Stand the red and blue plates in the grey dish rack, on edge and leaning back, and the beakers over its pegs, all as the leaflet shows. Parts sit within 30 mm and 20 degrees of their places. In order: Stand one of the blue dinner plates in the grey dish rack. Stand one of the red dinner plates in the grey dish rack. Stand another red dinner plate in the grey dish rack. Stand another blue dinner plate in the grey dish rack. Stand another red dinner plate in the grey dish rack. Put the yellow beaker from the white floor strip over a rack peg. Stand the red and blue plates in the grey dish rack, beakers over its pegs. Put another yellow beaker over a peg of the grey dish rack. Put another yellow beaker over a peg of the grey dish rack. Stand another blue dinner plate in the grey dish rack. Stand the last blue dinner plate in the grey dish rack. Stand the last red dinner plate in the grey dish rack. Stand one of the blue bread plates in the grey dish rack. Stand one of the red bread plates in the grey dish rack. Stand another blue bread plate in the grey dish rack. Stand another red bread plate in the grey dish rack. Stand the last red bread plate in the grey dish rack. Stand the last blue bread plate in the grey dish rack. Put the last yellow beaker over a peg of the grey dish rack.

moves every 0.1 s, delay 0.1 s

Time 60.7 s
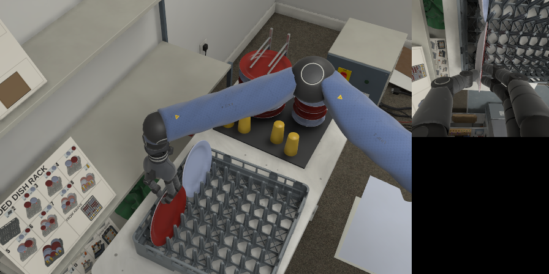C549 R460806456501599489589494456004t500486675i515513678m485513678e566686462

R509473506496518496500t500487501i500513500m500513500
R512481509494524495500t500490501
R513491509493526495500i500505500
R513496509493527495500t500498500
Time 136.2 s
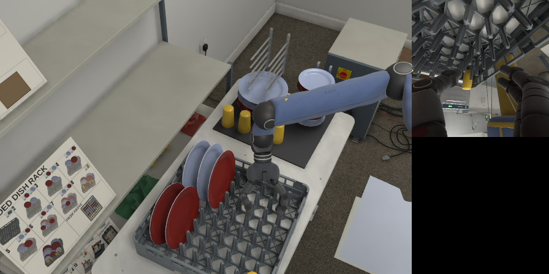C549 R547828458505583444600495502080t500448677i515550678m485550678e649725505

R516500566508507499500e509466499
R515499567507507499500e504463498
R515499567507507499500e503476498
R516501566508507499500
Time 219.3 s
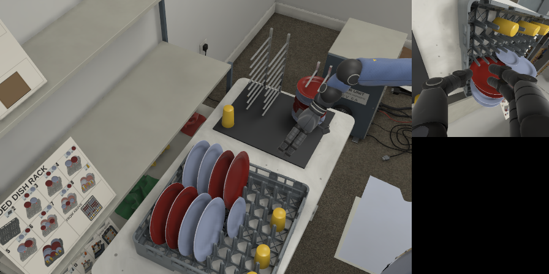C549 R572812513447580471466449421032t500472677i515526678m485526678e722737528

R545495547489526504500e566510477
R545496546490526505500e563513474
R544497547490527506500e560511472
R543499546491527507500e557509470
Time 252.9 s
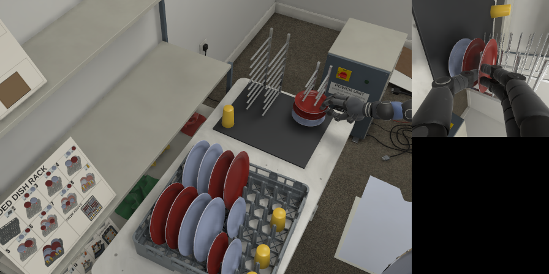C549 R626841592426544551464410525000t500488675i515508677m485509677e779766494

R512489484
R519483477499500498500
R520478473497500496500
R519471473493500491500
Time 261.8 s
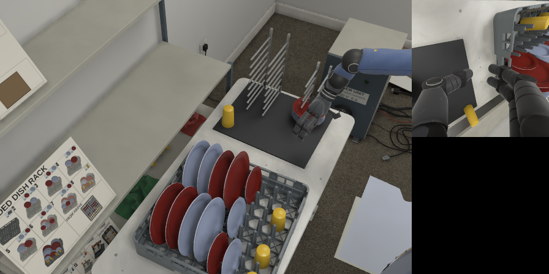C549 R593830545453583469443445439031t500472676i515526678m485526678e731730526

R530509527493527510500e555527477
R530509527494527510500e552523475
R530510528495527510500e548523474
R530510527496527511500e547522472
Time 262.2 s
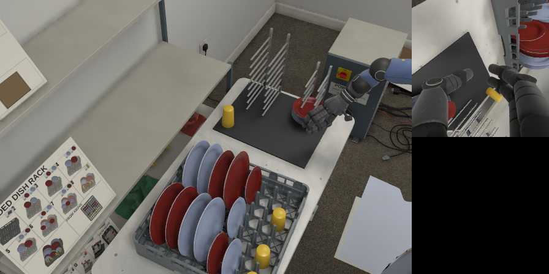C549 R605834558434573482433432470031t500472676i515526678m485526678e754740517

R530510527497527511500
R530511527498527511500
R529511526499527512500
R528512525500527512500
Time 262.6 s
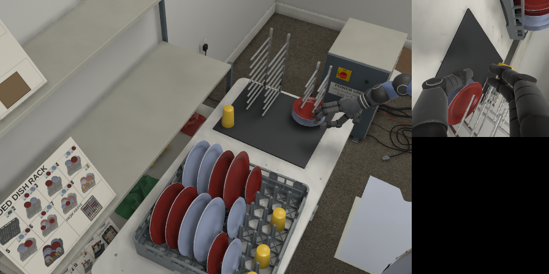C549 R618839571422562506438422500031t500472676i515526678m485526678e772748505

R527512524501527511500
R523511521502525510500
R520510518503523509500e510513488
R513507512504517507500
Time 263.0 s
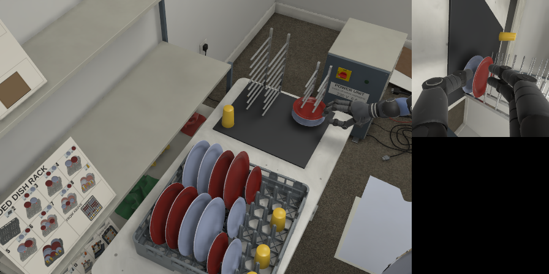C549 R630844582422551535453414521031t500472676i515526678m485526678e782754497

R507504507503512504500
R502502502502506502500
hold
hold
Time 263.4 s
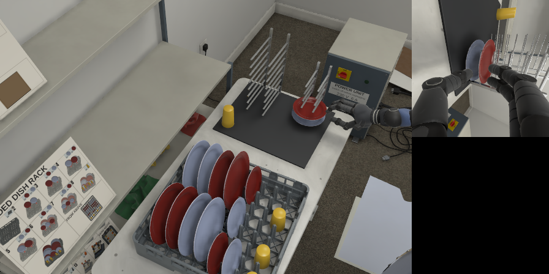C549 R634847587426545551464411526031t500472676i515526678m485526678e783757494

hold
hold
hold
R498498499
hold
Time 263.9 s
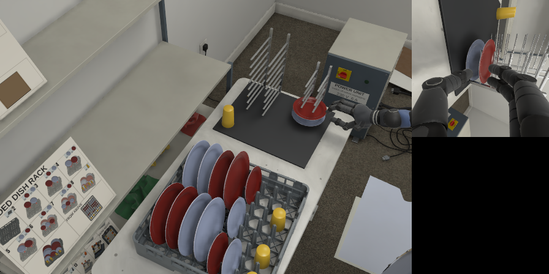C549 R634847587426544551464410525031t500472676i515526678m485526678e783758494

hold
hold
R496500501t500504500i500495500m500495500
R491503504
R487505506t500504500i500495500
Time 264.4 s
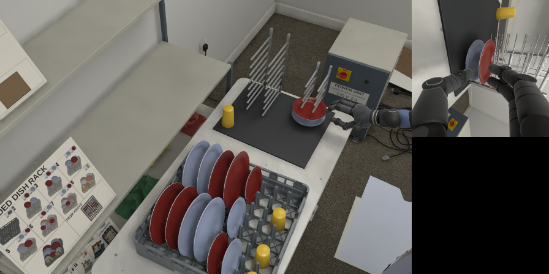C549 R633847587426544551464410525029t500473676i515525678m485525678e782758495

R486506507t500504500i500495500m500495500
R488505508t500504500i500495500
R489504506t500504500i500495500m500495500
R492502504t500504500i500495500m500495500
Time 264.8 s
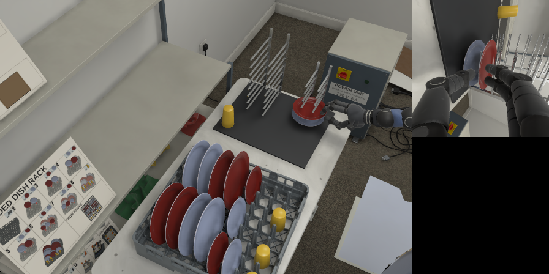C549 R628850591426544551464410525018t500479676i515519678m485519678e777762498

R495501502t500504500i500495500m500495500
R497500501t500504500i500495500m500495500
Rt500504500i500494500m500495500
Rt500504500i500494500m500495500
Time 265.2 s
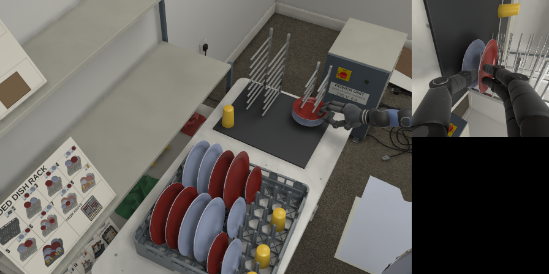C549 R626851592426544551464410525007t500484676i515513678m485514678e775763499

Rt500504500m500495500
Rt500503499i500496498m500497499
Rt500513493i500489494m500490495
Rt500522488i500482490m500483491
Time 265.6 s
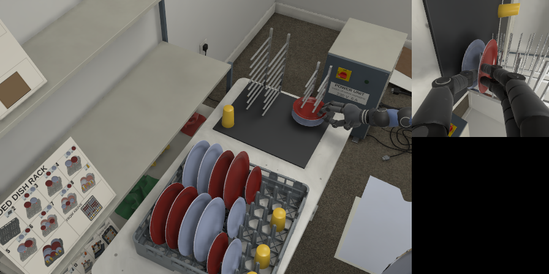C549 R626851592426544551464410525000t500487677i515509678m485510678e775763499

Rt500524486i500480490m500482490
Rm500482491
Rt500523488
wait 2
R500497499
R501497499
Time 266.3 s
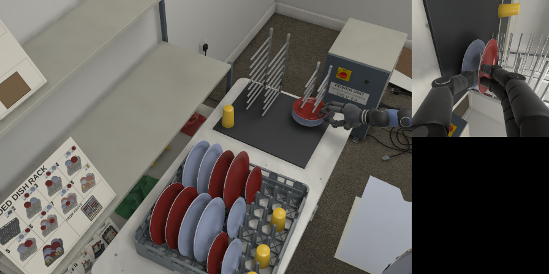C549 R625852592426544551464410525000t500488675i515508677m485509677e775763499

hold
hold
hold
R505494491
R512489483
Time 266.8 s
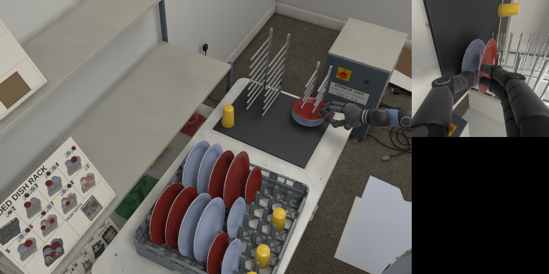C549 R626851592426544551464410525000t500488675i515508677m485509677e775763499

R519482476499500498500e522483488
R521476474497500496500e523477488
R520469474493500490500e521468491
R516465476489500485500
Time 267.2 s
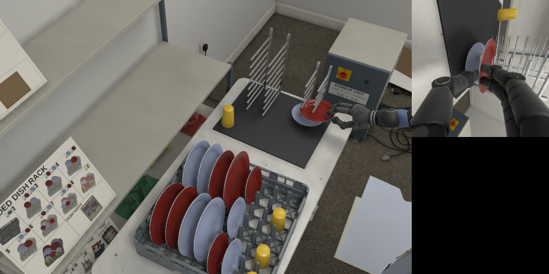C549 R633845584428547551461412527000t500488675i515508677m485509677e783756494

R511464482487499481500
R508466486486497480500
R502467488488492480500
R497468486491485481500
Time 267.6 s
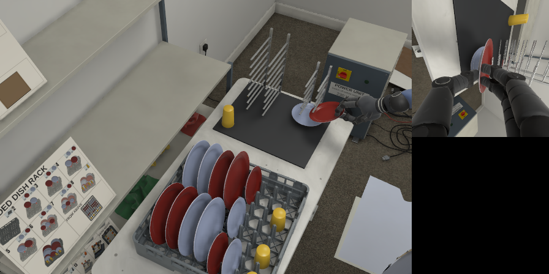C549 R639833576441570540442429539000t500488675i515508678m485509677e786744495

R492472484494479484500
R488476484496474488500e473485522
R483480482498472491500e473486521
R478481479499472492500
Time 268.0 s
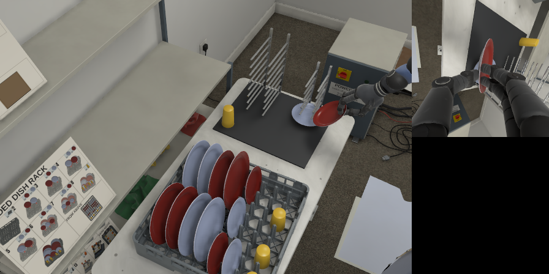C549 R637822569450584519420446525000t500488675i515508678m485509677e777737503

R474482473501472492500
R469482468502472492500
R465484464503472493500
R462485461504471494500e459488523
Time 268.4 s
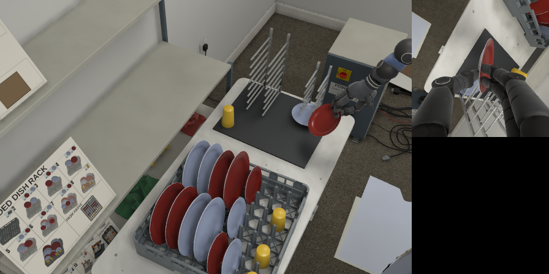C549 R627815559455589502411455490000t500488675i515508678m485509677e765733512

R462486460505472494500e458488521
R460485459505472494500
R459486458505472495500e452487520
R459487457506472495500m500481490e450484518
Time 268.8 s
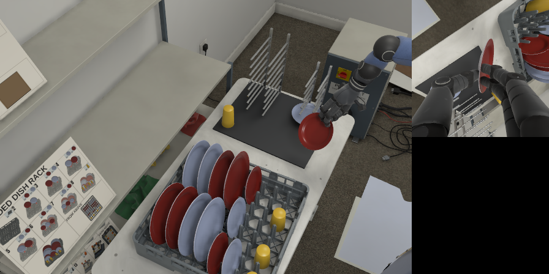C549 R612810542464593492420464452000t500488675i515508678m485509677e748728520

R460487456506473495500
R459488456506473495500e443474514
R458488455506472496500e441455510
R459489455507472496500e439442505
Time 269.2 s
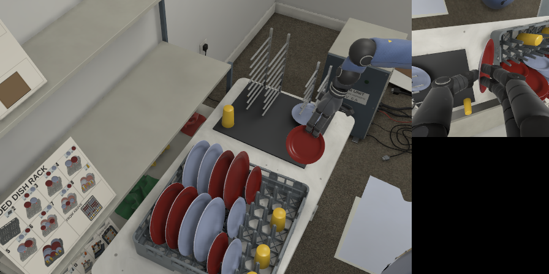C549 R596806524474596488443475422000t500488675i515508678m485509677e725719527

R460489456507473497500e440449501
R461491457507473498500e441467499
R462492457506473498500e442481498
R463493457507473499500e443485496
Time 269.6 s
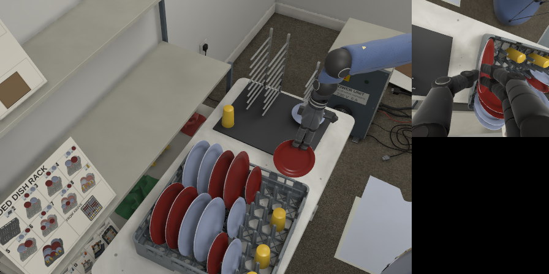C549 R579802506484598490478486403000t500488675i515508678m485509677e699699528

R462494457507472500500e446486494
R463496457507472500500e447488492
R464497457506473501500e448489489
R465497458507473501500
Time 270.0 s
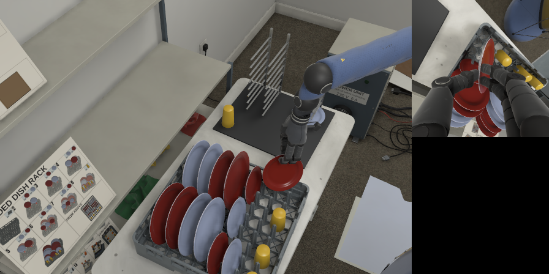C549 R564800489488599494518496402000t500488675i515508678m485509677e675692525

R467499460507473502500
R468500460506473503500
R470501462506473504500
R471503463506473504500
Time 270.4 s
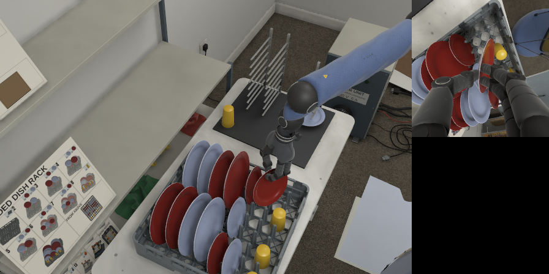C549 R550800472487599499555506417000t500488675i515508678m485509677e654687520

R473504465506474504500e468497487
R476504469505477504500e474498489
R482503476504482504500e482500492
R488502483502487503500
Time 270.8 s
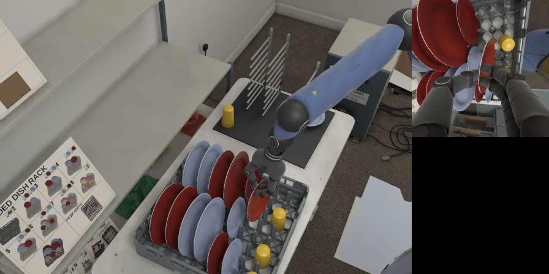C549 R538803458482598501581515443000t500488675i515508678m485509677e640686514

R494501490501492502500
hold
hold
hold
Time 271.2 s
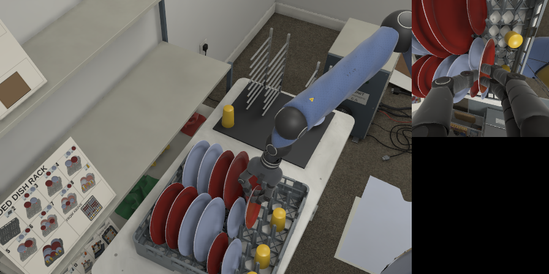C549 R535804454479598501587519455000t500488675i515508678m485509677e637686512

R499498498
hold
R499499498
hold
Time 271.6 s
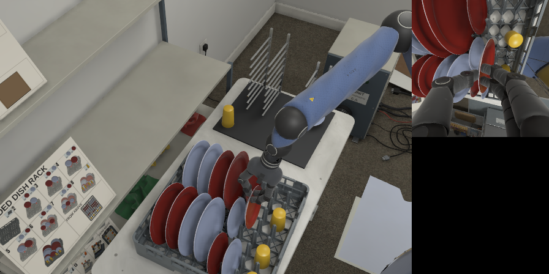C549 R535803454479598501587519455000t500488675i515508678m485509677e637686512

hold
R499500498
R501507497503501504500
R502517496505501508500
R503529496504501508500
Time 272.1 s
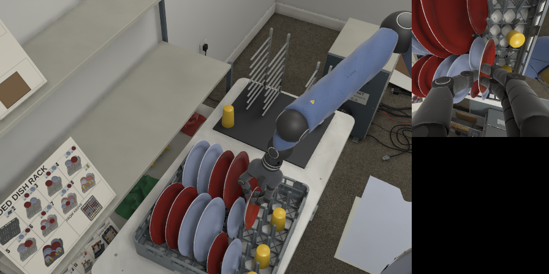C549 R535806453476597503586523455000t500488675i515508678m485509677e637687512

R503539496502501506500
R503542497e496532506
R502540498501500501500
R501531497
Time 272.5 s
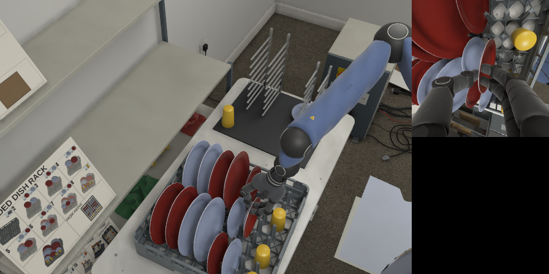C549 R536822453469595506584530455000t500488675i515508678m485509677e636698515

R501521497
R501509498
hold
hold
